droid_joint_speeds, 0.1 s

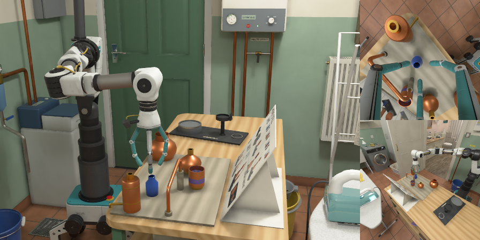R joints 47 85 -36 80 85 -97 -106, 433 -730 936, 0 1 -100, -16 99 1, 62, tips 0 -38 199, 32 19 199, -32 19 199. Torso joints 326. Base. Camera 625 -1944 1522, -7 94 -33, 100 7 -1

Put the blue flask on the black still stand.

[0.00, -0.05, 0.01, -0.05, -0.04, 0.00, -0.03, 0.65, 0.000, -0.042, 0.007, 0.041, 0.021, 0.007, -0.041, 0.031, 0.007, 0.000, 0.000, 0.000, 0.00]
